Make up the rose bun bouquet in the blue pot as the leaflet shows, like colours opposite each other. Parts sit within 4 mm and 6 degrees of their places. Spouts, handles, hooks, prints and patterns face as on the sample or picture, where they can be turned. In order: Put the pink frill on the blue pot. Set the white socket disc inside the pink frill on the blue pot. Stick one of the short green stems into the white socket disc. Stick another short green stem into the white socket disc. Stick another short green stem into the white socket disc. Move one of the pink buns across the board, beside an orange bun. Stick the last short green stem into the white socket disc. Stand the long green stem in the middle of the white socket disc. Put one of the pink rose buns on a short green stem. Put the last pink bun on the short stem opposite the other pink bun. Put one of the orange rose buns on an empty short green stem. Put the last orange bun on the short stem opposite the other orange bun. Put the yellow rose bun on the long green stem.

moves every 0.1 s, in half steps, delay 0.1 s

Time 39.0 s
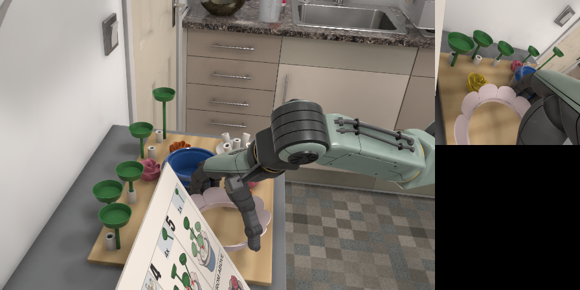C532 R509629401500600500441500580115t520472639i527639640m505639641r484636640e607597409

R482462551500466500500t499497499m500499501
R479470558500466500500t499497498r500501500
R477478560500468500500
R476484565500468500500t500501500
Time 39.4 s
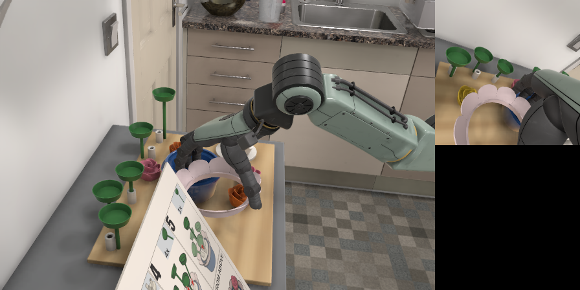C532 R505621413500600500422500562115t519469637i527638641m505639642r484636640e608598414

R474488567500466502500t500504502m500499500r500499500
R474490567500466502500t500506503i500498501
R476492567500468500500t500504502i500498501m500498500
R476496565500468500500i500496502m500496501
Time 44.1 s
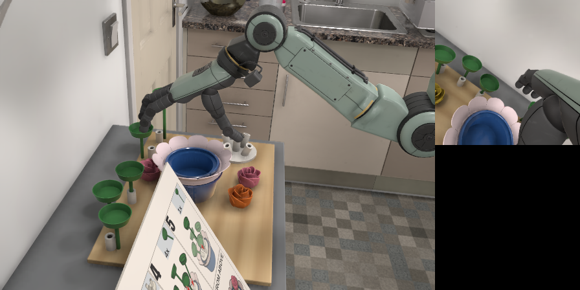C532 R492615442498600500401498513115t519461629i527651631m505651631r484652627e600595429

Rt498519514i494478515m502415478r501408483
Rt498520512i495481511m503428454r502413458
Rt500514508i498486507m504462459r504449450
hold
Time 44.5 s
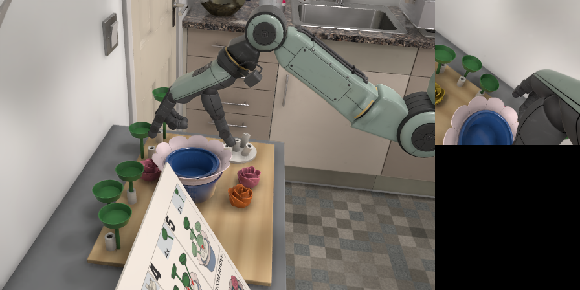C532 R492615442498600500401498513100t519479644i521632646m506565614r484564616e600595429

Rt501503501m500497493r501497488
Rr501499493
R506502509t499506502i499497501
R516502526500498500500t500509502i500494501r500500496
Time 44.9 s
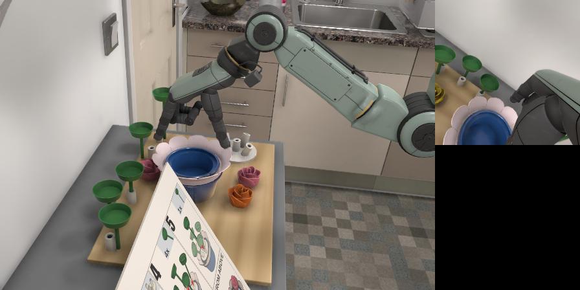C532 R492615442498600500401498513082t520486647i520623649m508553590r486548584e600595429

R532504548500494500500t500511501i500491500
R545506568500492498500t500510500i500490500
R553508581500490498500t500508500
R556508584500490500500t500505499i500494499
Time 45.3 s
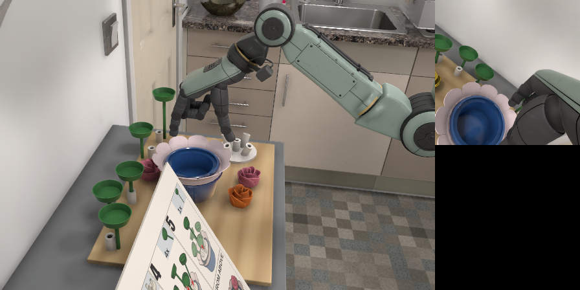C532 R499616452499600500400499509066t520497650i520612651m508552590r486548580e604597432

R556512582500490498500t500503498i500493500
R554520583502490498500t500506499i500490500
R551532577502490498500t500508500i500489500
R545546568500490498500t500510500i500489500
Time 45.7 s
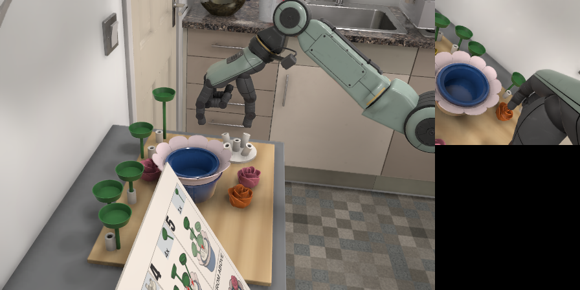C532 R510618468499600500400499502056t520504649i520605650m508552590r486548580e610598437

R532548550500492498500t500511500i500489500
R517544528502494498500t500511500i500489500
R506532509t500510500i500495500
R502514500t500510500i500495500
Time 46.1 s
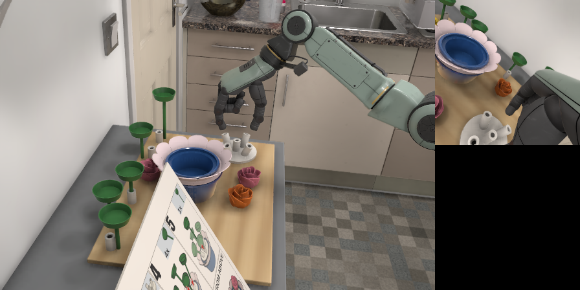C532 R519629482500600500400500494035t520517649i520589650m508552590r486548580e614598440

Rt500499500i500498500
Rt500502499i500493499m500500498r500500499
Rt500501500i500498500m500500499r500500501
Rt500505500r500500501
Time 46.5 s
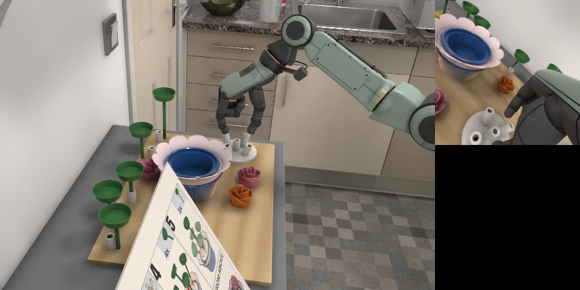C532 R519631482500600500400500494027t520522649i520585650m508552590r486548579e614599439

Rm500500501r500500501
Rt500501500i500499500
R500506500t500504499i500493499m500500499r500500498
R502518498t500502500i500496500m500500501r500500499
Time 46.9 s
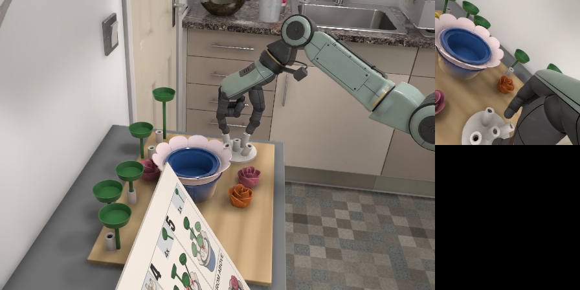C532 R519631482500600500400500494022t520527649i520584650m508552589r486548580e614599439

R502528498t500504500i501495500
R502534498i501497500r500500501
R500530500t500504500i501495500
R500522500t500504500i500496500
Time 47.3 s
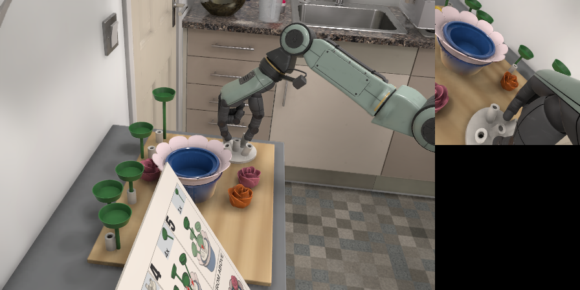C532 R519636481501600500400501494016t520530648i521578650m508552590r486548579e616599438

R500512500t500504500i500496500
Rt500504500i500496500
Rt499504500i500496500
R500500500500502500500t499504500i500495500
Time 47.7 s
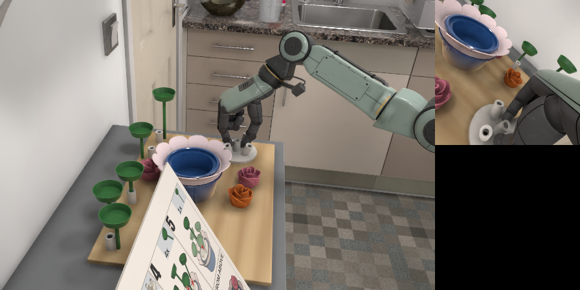C532 R519640482500600500400500494009t520535648i521573650m508552590r486548580e616599438

Rt500504500i501495500
Rt500502499i500498499m500500499
R500492500t501506499i501495498m500500497r500500498
R500474500t501509497i501491496m500499496r500500496
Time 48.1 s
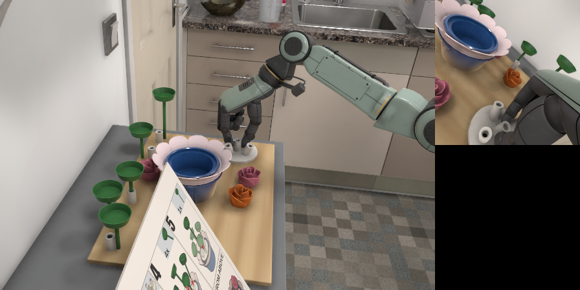C532 R519639482500600500400500495006t519536649i521571651m508552590r486548580e616599438

R498448498t501510497m500500496
R497426494500502500500t501510497i502490497m500500496r500500496
R492414485500504500500m500500496r500500497
R481414473500506500500m500500496r500500497
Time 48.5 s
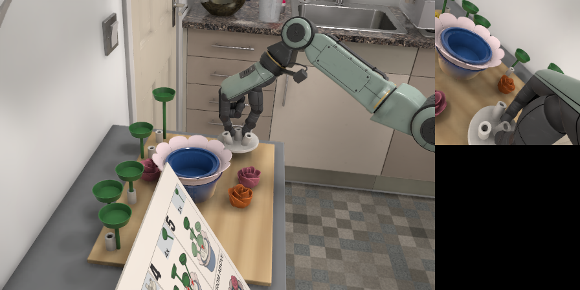C532 R519629481500600500400500496004t520538648i522569649m508552585r486548576e615599439

R471426456500508500500m500500496r500501497
R460442440500508500500
R454462428498508498500m500500496r500501497
R450480425498508500500
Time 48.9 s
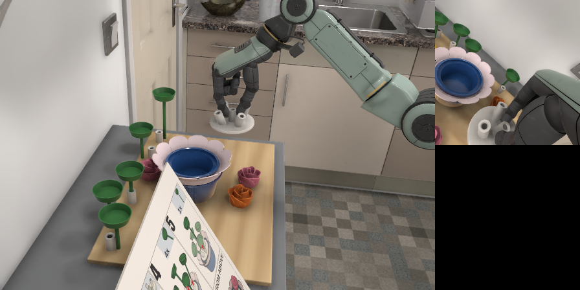C532 R513613472500600501400500501003t519538648i522569650m508552580r486549572e609597438

R447494421500508500500m500501497r500501497
R449504421500508500500
R451512423500508500500
R455524430500508502500t502509498m500501499r500501498
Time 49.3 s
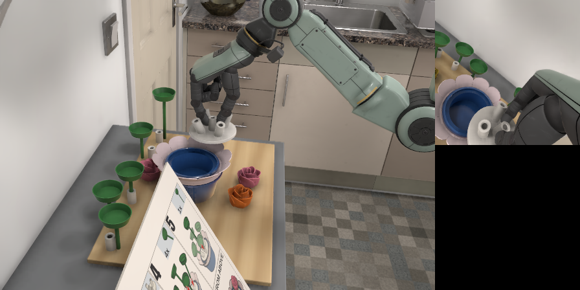C532 R501611454501600500400501508004t519538648i522569650m508553577r486550569e602596433

R465530447498506502500
R481532471
R494524491500502502500
hold
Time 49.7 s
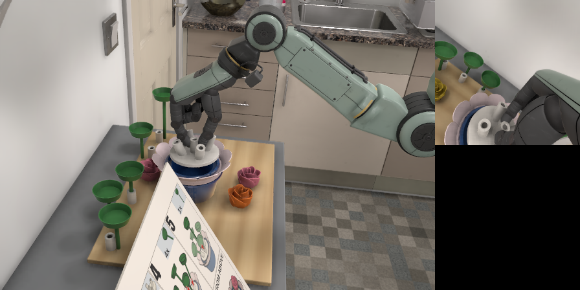C532 R493617442500600500401500512004t520538648i522569650m508554576r486551567e601596429

R502502500
hold
hold
R496504503501508504500
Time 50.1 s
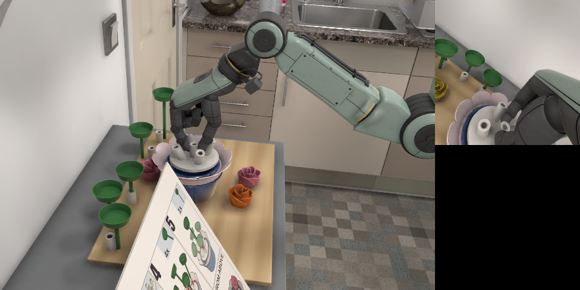C532 R494618442500600500401500513004t520538648i522569650m508554576r486551567e602596429

R497508505501516508500
R498508502501512506500
R500508500
R500512500
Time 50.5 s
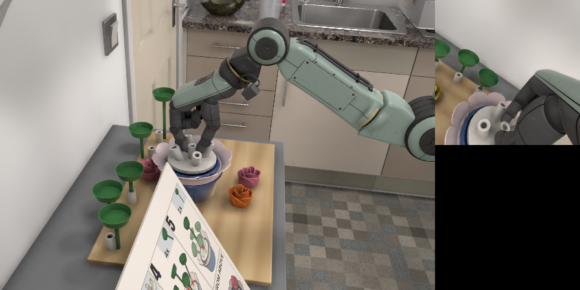C532 R493620443496600501402496520004t520538648i522569650m508554576r486551567e604597428

R500512500
R500508500
R500504500
R500504500
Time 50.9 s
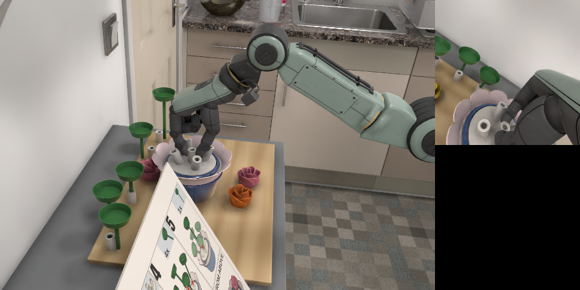C532 R493622443496600501402496520004t520538648i522569650m508554576r486551567e605597427

hold
hold
R500500500500492500500
R500496500500484500500
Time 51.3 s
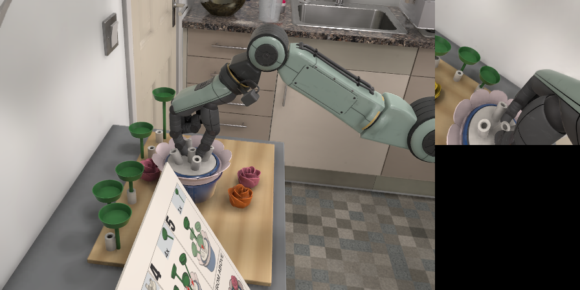C532 R493622443496600501402496520004t520538648i522569650m508554576r486551567e605597427

R500498500500476500500
R500498500500468500500
R500498502500464500500
R500500502498466502500
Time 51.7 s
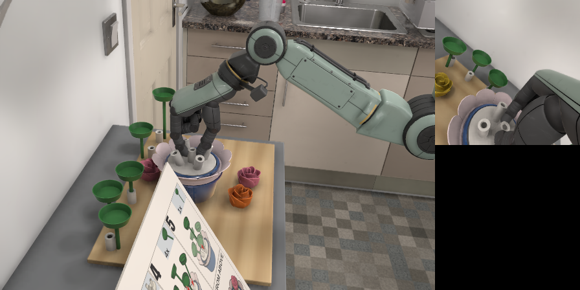C532 R493622442496600500400496499004t520538648i522569650m508554576r486551567e604597429

R500502500498478502500
R500502500500490500500
hold
hold
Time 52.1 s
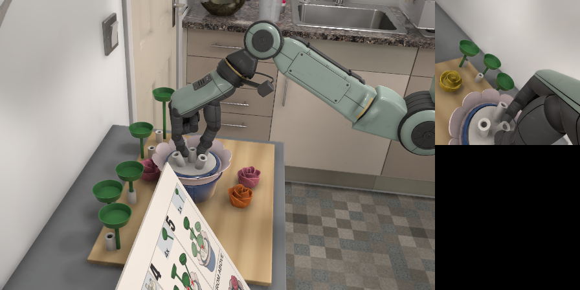C532 R493622443495600500401495484004t520538648i522569650m508554576r486551567e602596431

R500500500t501507498i500494498
R500498500t500502499i500498499
Rt500499500i500501500
hold
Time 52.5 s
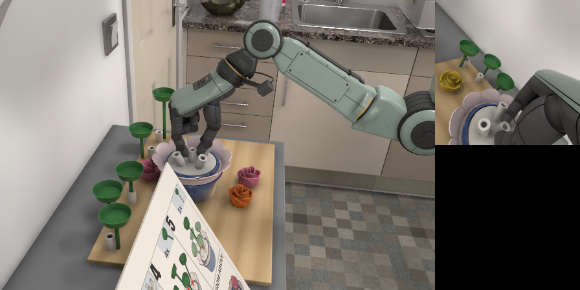C532 R493622442495600499401495484006t520537648i522570650m508554576r486551567e602596431

Rt500499500i500501500
Rt500499500i500501500
Rt500497500i500503500
R500496500t500493500i499509500m500499503r500499504
R500480500t500488500i498512500m500498505r500499506
R500462500t500488500i498512500m500499509r500499506
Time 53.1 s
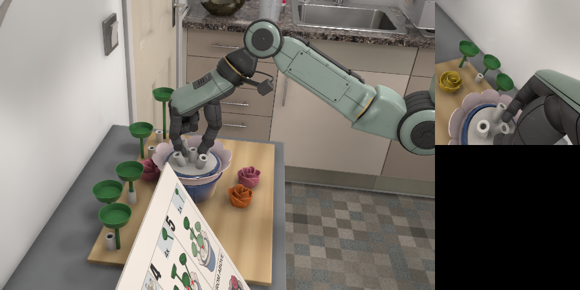C532 R493621442495600499401495484014t520532648i522576650m508553578r486551569e602596431

R500450500t499494500r500499507
R500450500t499499500i499504500m500501505r500499506
Rt500502500m500500503r500499505
R500500500m500500503r500499503
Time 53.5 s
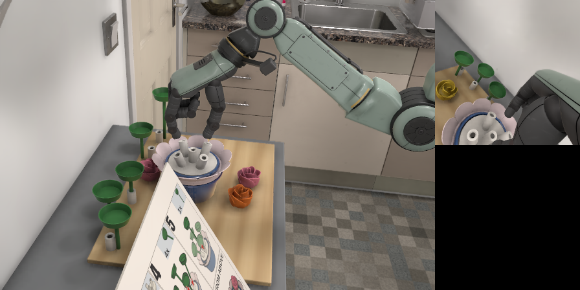C532 R493611443495600500401495485027t519524648i520586650m508553586r487549577e599595432

R500508500
Rm500500503
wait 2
Rt500499501i500502501
Rt499491502i501511502m499501511
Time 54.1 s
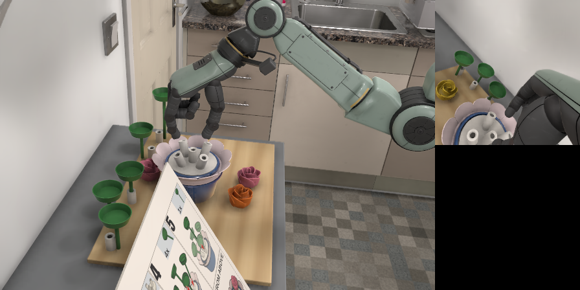C532 R493612443495600500401495484025t520525648i520587650m508552590r487548579e599594432

Rt499478502i502523502m497517541
Rt500469500i506528500m496547556
Rt501472498i509526498m499567546
Rt501481497i508517497m502550521
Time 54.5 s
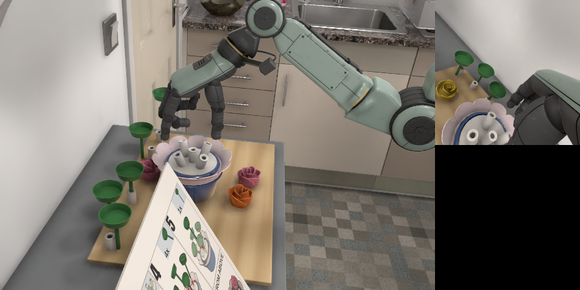C532 R493612443495600499401495484077t519500650i523613652m505579640r487548579e599594432

Ri506508498m504529503
Rm502514499
hold
Rm500505500
